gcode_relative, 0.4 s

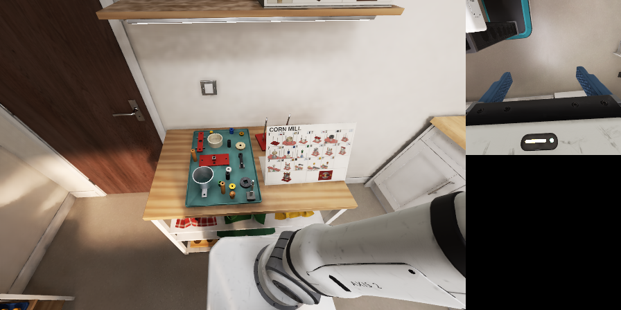R -202 -353 1240, 0 0 -100, 0 -100 0, 110. Base. Head -2 50. Camera -2 147 1638, 65 -2 -76, -4 -100 0

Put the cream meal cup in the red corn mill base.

G91 G1 X1.5 Y0.0 Z0.1
M100 (base) 55.0 0.0 0.0
